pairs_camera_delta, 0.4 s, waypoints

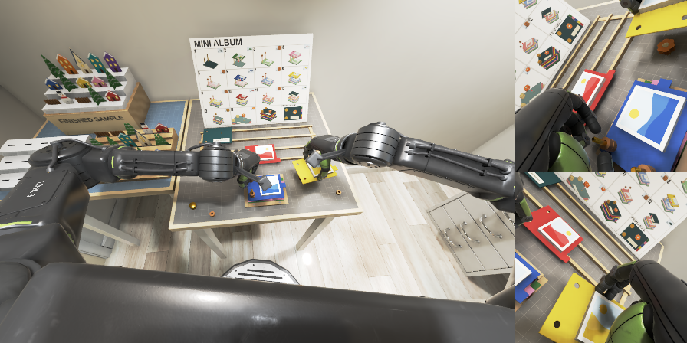R 167 -17 555, 0 56 83, -27 -80 54, 62, tips 15 9 124, 24 85 126, 7 85 125, -10 43 56, -22 41 51. L -24 20 593, -1 55 84, -45 75 -49, 13, tips 17 -27 106, 18 -66 108, 6 -43 74, -10 -40 66, -22 -39 59. Base. Head 5 57. Camera 547, 0 -55 -84

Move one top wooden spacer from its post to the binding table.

R: position x=+0 y=+0 z=+0 grip=-15 thumb thumb_x=+1 thumb_y=+12 thumb_z=-1 index index_x=+0 index_y=-6 index_z=+0 middle middle_x=+0 middle_y=-6 middle_z=-1 ring ring_x=+0 ring_y=-1 ring_z=+0 little little_x=+1 little_y=+0 little_z=+0 | L: position x=+0 y=+5 z=+8 rotation rx=+0.1 ry=+0.0 rz=+0.0 grip=-2 thumb thumb_x=+0 thumb_y=-2 thumb_z=+0 index index_x=+0 index_y=+2 index_z=+0 middle middle_x=+0 middle_y=+0 middle_z=+0 ring ring_x=+0 ring_y=+0 ring_z=+0 little little_x=+0 little_y=+0 little_z=-1 | base forward=+0 left=+0 turn_left=+0.0
